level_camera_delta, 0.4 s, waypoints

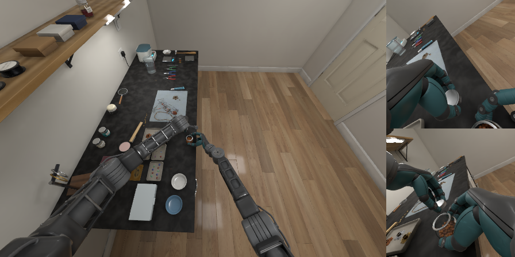R -16 744 404, -88 42 20, 22 -1 98, 42, tips 16 15 124, 23 72 125, 6 72 125, -10 42 56. L -52 725 482, -1 100 0, 1 0 -100, 33, tips 16 -22 124, 22 -69 125, 4 -71 125, -12 -64 122. Base. Head 13 57. Camera 771, 0 84 55, 100 0 0

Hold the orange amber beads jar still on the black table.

R500502500500500500485t503539488i498479494m500481493r500500500 L506451478500466500484t503464486i499521493m501515495r500500500 B500500500
